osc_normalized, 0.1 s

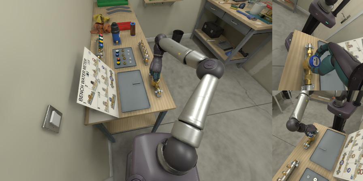R 541 32 104, -2 0 -100, -99 17 2, 42, tips 15 14 125, 24 70 125, 6 71 125, -10 42 56, -22 42 51. Camera 15 156 688, 57 2 -82, 4 -100 0

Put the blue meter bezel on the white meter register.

[0.000, 0.000, 0.000, 0.000, 0.000, 0.000, 0.44, -0.005, -0.038, 0.002, 0.005, 0.018, 0.001, 0.000, 0.018, 0.005, 0.000, 0.000, 0.000, 0.000, 0.000, 0.000]
